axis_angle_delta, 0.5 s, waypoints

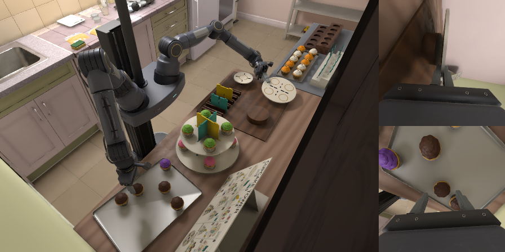R 401 -488 91, 3 2 -100, 50 -87 0, 69. L 572 477 69, 74 -65 -19, 15 -13 98, 5. Base. Camera 920 -751 988, -42 53 -73, 81 58 -4

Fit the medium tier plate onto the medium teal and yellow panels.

right position: 0.1 0.0 0.0
left position: -0.1 -0.5 2.5; rotation: -0.69 -0.73 0.00 2.5; gripper: 0.0
base: 0.0 0.0 0.0
